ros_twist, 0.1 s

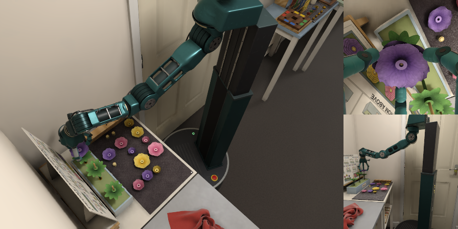R 676 124 198, 0 0 -100, -82 57 0, 69, tips 0 -42 152, 37 22 152, -38 22 152. Base. Camera 535 765 1249, -23 -53 -81, -94 34 5

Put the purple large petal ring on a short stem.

twist: {linear: {x: 0.002, y: 0.002, z: -0.091}, angular: {x: 0.00, y: 0.00, z: 0.00}}
gripper: {position: 0.054}
thumb: {thumb_x: 0.000, thumb_y: 0.000, thumb_z: 0.000}
index: {index_x: 0.000, index_y: 0.000, index_z: 0.000}
middle: {middle_x: 0.000, middle_y: 0.000, middle_z: 0.000}
cmd_vel: {linear: {x: 0.000, y: 0.000}, angular: {z: 0.00}}
